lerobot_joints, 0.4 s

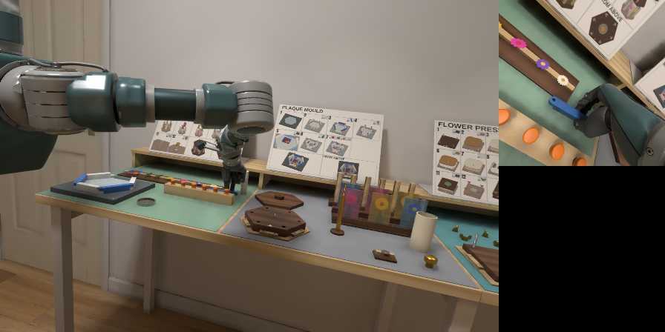R joints 97 51 -116 92 -111 38 -140, 633 -199 22, 0 0 -100, 96 26 0, 12, tips 15 33 124, 24 60 125, 6 60 126, -10 40 62, -21 40 56. Torso joints 658. Base. Camera -257 -688 334, 89 41 -20, 44 -89 10
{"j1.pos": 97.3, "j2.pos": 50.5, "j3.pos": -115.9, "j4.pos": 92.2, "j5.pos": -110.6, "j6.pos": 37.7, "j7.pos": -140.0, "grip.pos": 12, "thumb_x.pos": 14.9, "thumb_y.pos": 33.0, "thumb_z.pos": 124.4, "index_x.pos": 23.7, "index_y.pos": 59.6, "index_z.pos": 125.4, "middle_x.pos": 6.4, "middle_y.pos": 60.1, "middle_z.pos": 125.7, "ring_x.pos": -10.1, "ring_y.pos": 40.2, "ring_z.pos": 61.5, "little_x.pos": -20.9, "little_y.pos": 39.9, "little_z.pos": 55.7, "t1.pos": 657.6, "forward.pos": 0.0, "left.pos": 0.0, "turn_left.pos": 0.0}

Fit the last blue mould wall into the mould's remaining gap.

{"j1.pos": 102.9, "j2.pos": 50.7, "j3.pos": -113.9, "j4.pos": 96.6, "j5.pos": -107.8, "j6.pos": 44.4, "j7.pos": -138.8, "grip.pos": 0, "thumb_x.pos": 15.8, "thumb_y.pos": 43.0, "thumb_z.pos": 121.5, "index_x.pos": 23.0, "index_y.pos": 55.2, "index_z.pos": 124.0, "middle_x.pos": 6.5, "middle_y.pos": 55.9, "middle_z.pos": 123.8, "ring_x.pos": -10.1, "ring_y.pos": 41.2, "ring_z.pos": 57.4, "little_x.pos": -21.1, "little_y.pos": 40.4, "little_z.pos": 52.7, "t1.pos": 658.9, "forward.pos": 0.0, "left.pos": 0.1, "turn_left.pos": 0.0}
